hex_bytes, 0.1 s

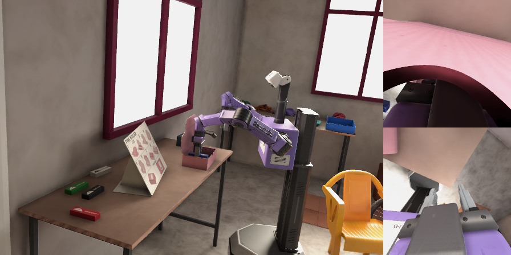R 278 559 2391, 0 100 0, -28 0 96, 54. L 99 669 2069, 1 100 0, 28 0 96, 39. Base. Camera 731, 2 23 97, 100 -9 0

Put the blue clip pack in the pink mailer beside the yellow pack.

8008008008008008006BD7FF7FF85380080080097E800800800
